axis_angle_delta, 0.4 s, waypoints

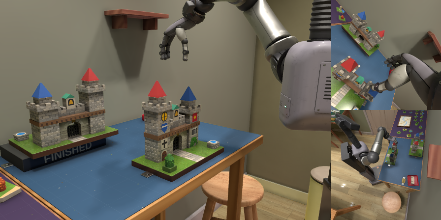R 421 -76 310, 2 1 -100, 84 -54 1, 66, tips 12 0 104, 17 78 106, 3 78 105, -11 79 102. Base. Camera 344 741 352, 12 -96 -24, -99 -12 0

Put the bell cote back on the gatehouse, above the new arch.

done
